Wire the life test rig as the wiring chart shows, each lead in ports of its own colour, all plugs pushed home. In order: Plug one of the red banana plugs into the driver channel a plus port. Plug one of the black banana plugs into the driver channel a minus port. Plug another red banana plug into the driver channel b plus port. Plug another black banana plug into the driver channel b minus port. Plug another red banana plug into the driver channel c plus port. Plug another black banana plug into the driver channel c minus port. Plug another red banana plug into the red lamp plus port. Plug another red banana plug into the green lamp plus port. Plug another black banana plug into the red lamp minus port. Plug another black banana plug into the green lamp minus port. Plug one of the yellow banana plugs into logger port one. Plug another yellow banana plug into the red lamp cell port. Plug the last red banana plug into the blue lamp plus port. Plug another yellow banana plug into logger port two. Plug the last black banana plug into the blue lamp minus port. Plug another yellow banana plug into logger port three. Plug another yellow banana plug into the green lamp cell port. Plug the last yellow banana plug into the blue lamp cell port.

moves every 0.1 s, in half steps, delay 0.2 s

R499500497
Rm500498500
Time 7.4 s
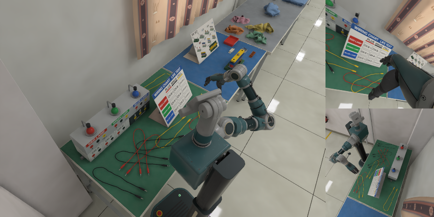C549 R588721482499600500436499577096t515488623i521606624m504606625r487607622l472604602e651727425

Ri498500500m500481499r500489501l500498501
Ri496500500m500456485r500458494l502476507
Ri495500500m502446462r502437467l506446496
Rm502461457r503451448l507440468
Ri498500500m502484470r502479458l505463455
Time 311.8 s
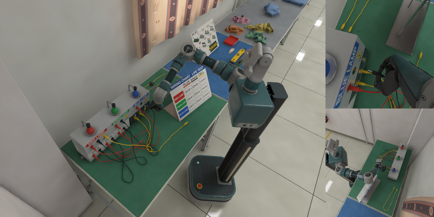C549 R487780491438578488558556560001t519534607i519554609m507545563r490543556l478542551e550689530

R497502503499498502500
hold
hold
R499496496501494503500
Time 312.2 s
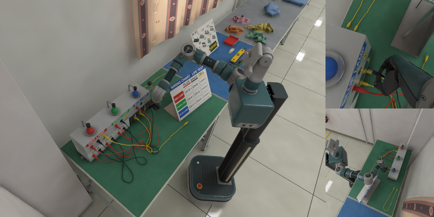C549 R486781492438577486556556560001t519534607i519554609m507545563r490543556l478542551e551690531

R495494496503488505500
R495492496504486506500
R495494496504486506500e503506505
R497496497
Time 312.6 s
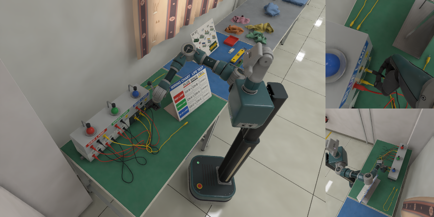C549 R485780492437576484551557565001t519534607i519554609m507545563r490543556l478542551e551689531

hold
hold
hold
R497498503503498503500
R491498508504498506500
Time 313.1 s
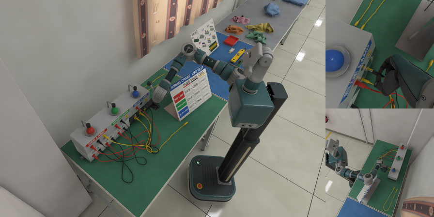C549 R484780491436575482547557567001t519534607i519554609m507545563r490543556l478542551e552690532

R489498509
R492498506501500503500
R494498504
R494498504
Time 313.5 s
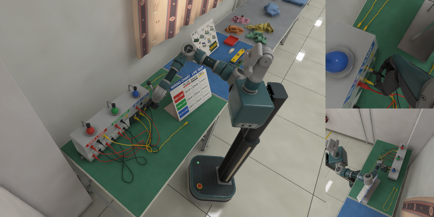C549 R482779493435574483545556569001t519534607i519554609m507545563r490543556l478542551e552690532

R494498504
R495498503
R495498503
R495498503
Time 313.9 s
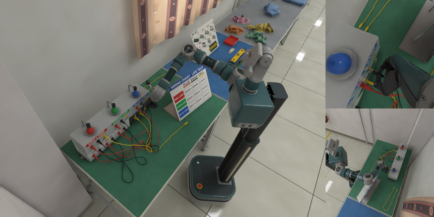C549 R481779494434574483546556569001t519534607i519554609m507545563r490543556l478542551e552690532

hold
Ri502492495
Rt500506497i502491495
Rt500507496i502490494
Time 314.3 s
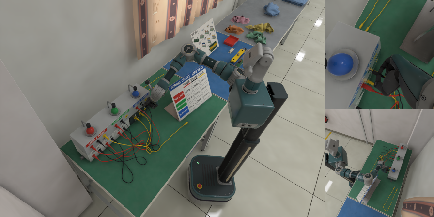C549 R480779495435574483545556569001t519534607i519554609m507545563r490543556l478542551e551690532

Rt500510495i502487492
R495498503t501517490i504482487m500500501
R489496507t502521487i506478483
R486496510t502522486
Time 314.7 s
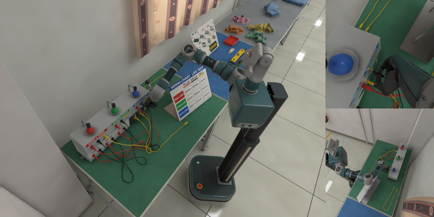C549 R480780495435574483546556569001t519534607i519554609m507545563r490543556l478542551e551691532

R488496511i506478482m500500499
R488494511
R486494512i506477482
R483494513
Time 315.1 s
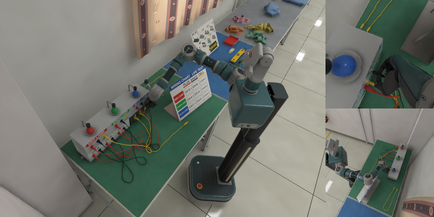C549 R478779496435574483546556569000t518534606i519555609m507545563r490543556l478542551e552691532

R482494515
R486494512
hold
hold
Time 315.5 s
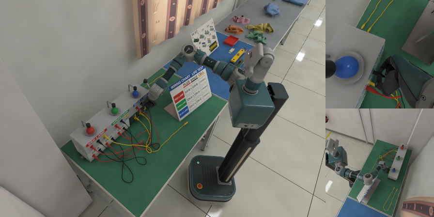C549 R477779497435574482546556569000t517535607i518555609m507545563r490543556l478542551e551691532

R495496503
R501498496t502517490i504482487
R502498494t501506497i502493496
Rt500499500i500501500
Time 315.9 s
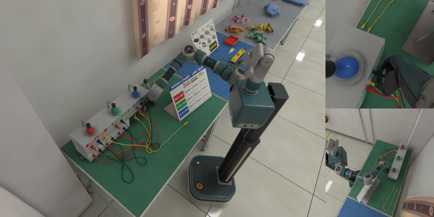C549 R477780497435574483546556569000t517534607i519555609m507545563r490543556l478542551e551691532

hold
Rt500498500i500502500
Rt500497500i499502500
Rt500494499i499507499m500500502r500499501l500499501
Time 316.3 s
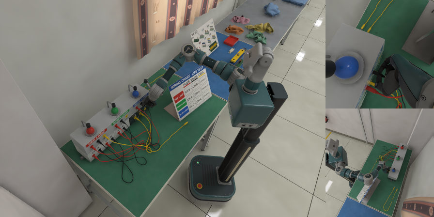C549 R477779497434574483546556569003t517533607i519557610m507545563r490543556l478542551e551691532

R503498497t500493500i498510498m500499506r500500503l500500503
Rt500497500i499507499r500499504l500499504
Rt501501500i500502499m499500506r500497504l501497504
Rm499500506r500498504l501498504
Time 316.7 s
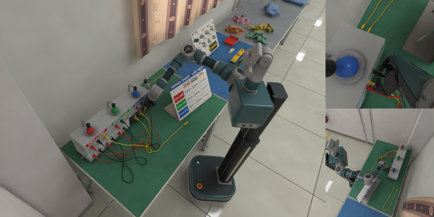C549 R477779497434574483545556569014t517526606i517566608m507544568r490542559l478541554e551691532

R503500497502504501500t500502500r500498504l501499504
R502500494502510501500t500501500r500500502
R502502492502512501500m500500501r500500502
R502500494499510502500r500500502
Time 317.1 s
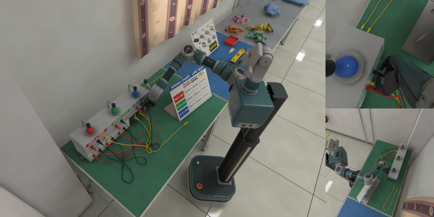C549 R477779497434574486548556567011t517529606i518565608m506543573r490540564l479539559e551691531

R503500497500506500500m500500501r500500502l500500501
hold
hold
hold
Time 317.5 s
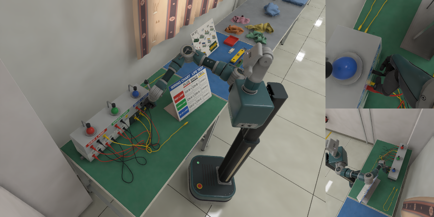C549 R477780496433573489551556565010t518529606i518565608m506543574r490540566l478539560e550692530

Rt500501500i500499500
Rt500504499i500496499m500500498r500501498l501500498
Rt500501500i500499500m500501500r500501500l501500500
hold
R509488499t500498500i500502500m500500501r500500501l500500501
R519470500502496501500t500498500i500501500m500500501
R530444504503488497500
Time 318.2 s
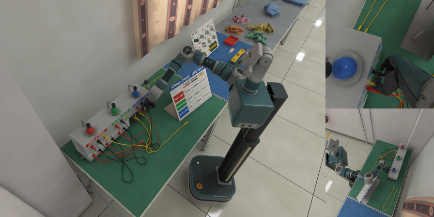C549 R478778496433574489551556566009t518530606i518565608m506544574r490540566l479539560e550691530

R537424508502476492500
R536416518502468488500
R529424533502464488500
R521438547504464489500e552470546
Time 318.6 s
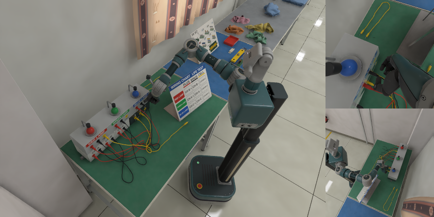C549 R485766498439577480543553573011t517529606i518565608m506544574r490540566l479539560e558683538

R513452557505466491500e551480544
R509466564507466492500
R507480568508464494500e548516545
R506490571509464497500e548528545
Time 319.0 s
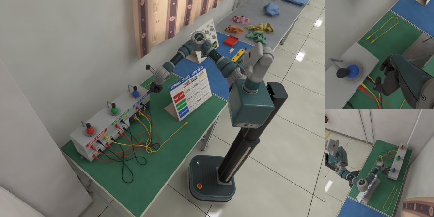C549 R489755511453582468525547585011t517529606i518565608m506544574r490540566l479539560e568679548

R506502573511464499500
R502510572512464502500
R501520570513466504500
R499528567513466506500e539536529
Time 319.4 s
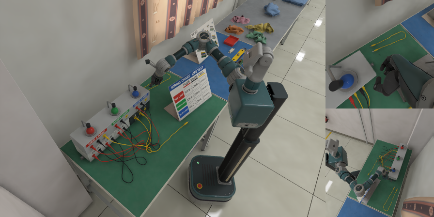C549 R490756527463585463502541591011t517529606i518565608m506544574r490540566l479539560e578684556

R499536567515466507500e538540527
R500542565514466509500e533532521
R499546561515468511500
R499552556515468513500
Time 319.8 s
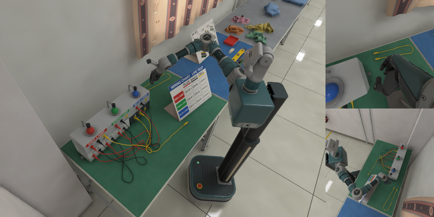C549 R489763539468587463481533593011t517529606i518565608m506544574r490540566l479539560e585690561

R499558554515468513500e523538514
R498564552515470513500e518540510
R497570547515470513500
R495576541514470515500
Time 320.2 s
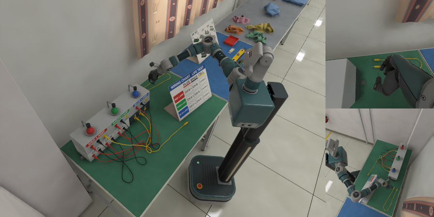C549 R489775551469588465457520588011t517529606i518565608m506544574r490540566l479539560e590697564

R493580535514470515500
R489580528514472515500
R486572518513476513500
R487558508508482509500
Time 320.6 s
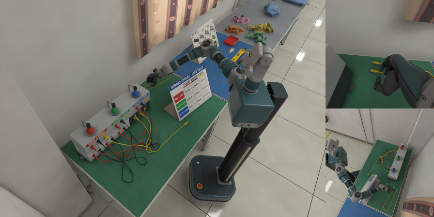C549 R487792560469589467438507578011t517529606i518565608m506544574r490540566l479539560e588704563

R489542501504490506500
R492524498503494505500
R497510497
hold
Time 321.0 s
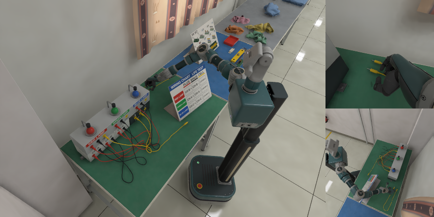C549 R484802562468589468430500571011t517529606i518565608m506544574r490540566l479539560e585710561

hold
hold
R494506498
R486512498
R480518498501502498500
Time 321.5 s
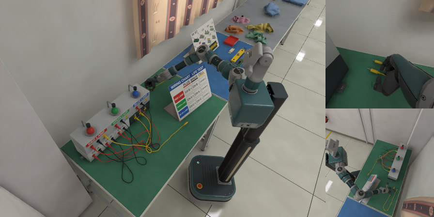C549 R483803562468589468430500571011t517529606i518565608m506544574r490540566l479539560e584711560

R477522499
R482526498502502501500
R488530498
R494528498
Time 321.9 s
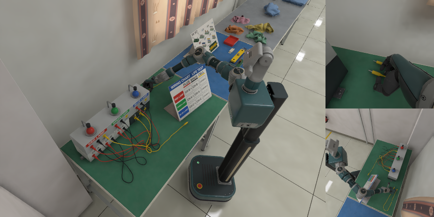C549 R479807562468589469430500572011t517529606i518565608m506544574r490540566l479539560e578714556

R498522499
R501516498
R503510497
hold
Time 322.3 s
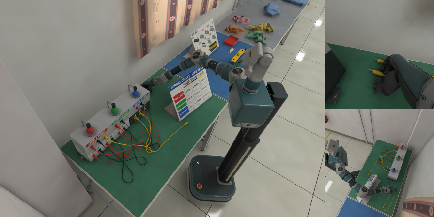C549 R477812562467589469431500572010t517529606i518565607m506544574r490540566l479539560e576718554

R505504497
hold
Rt500505501i500496501
hold
Rt500504500i500496500
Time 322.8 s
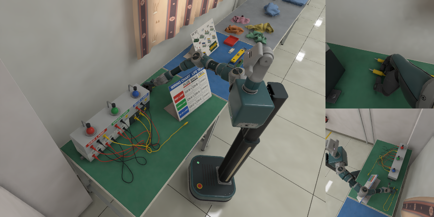C549 R477812562467589469431500572007t518531606i518563608m506544574r490540566l479539560e576719554

Ri500495500
Rt499501500
Rt499502500i500496500
Rt499503500i500501500
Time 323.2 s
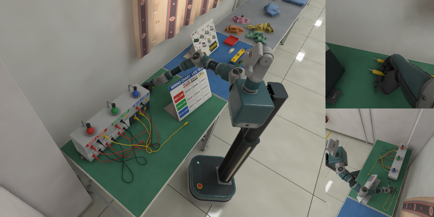C549 R477813562467589469431500572003t518534606i518559607m506544574r490540566l479539560e576719554

Rt500502499i501497499m500500499r500500499l500500499
Rt500505497i501493497m500500497r500500497l500500497
Rt501508495i502490495l501500497
R504500495m500500497r500500497
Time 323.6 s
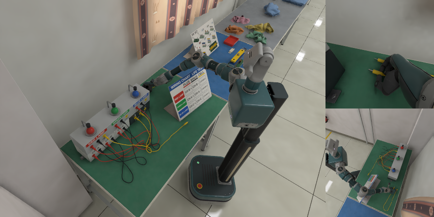C549 R477813562467589469431500572000t518535606i519558607m506544573r490540565l478539559e576719554

R506494496t501509496i502491496m500500497r500500497l501501497
R503486497m500500497
R504478499t500506497i500493497m500500497r500500497l500500498
R506472500t500503498i499496498m500500497r500501497l500500498
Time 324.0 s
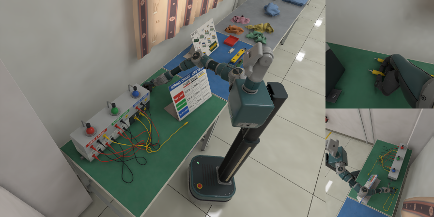C549 R477811562468589469431500572000t518535606i521557607m506544569r490540561l479540555e576718554

R506466500m500500497l500500498
R505472497m500500497r500501498l500501498
R505484497m500500497r500501498l500501498
hold
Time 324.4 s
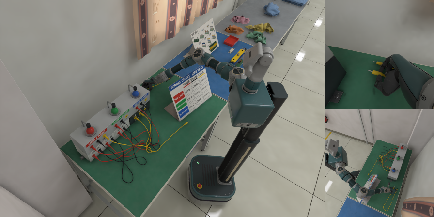C549 R478806563467589469431500572000t518535606i519557607m506544565r490541558l479540553e578714556

Rm500501499r499501499l500501499
hold
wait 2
R502498494e489496494
hold
